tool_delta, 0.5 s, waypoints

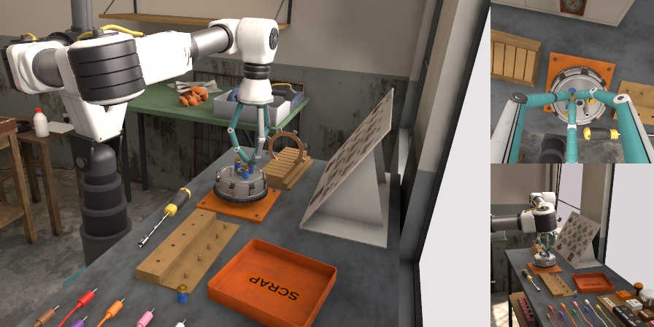R 32 369 880, 0 100 0, -65 -1 -76, 7, tips 0 -9 197, 8 5 198, -9 5 198. Base. Camera 482, 2 40 92, 100 -4 0

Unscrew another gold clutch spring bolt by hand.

R500500497501500626511t500495502i504503501m496503501 B500500500
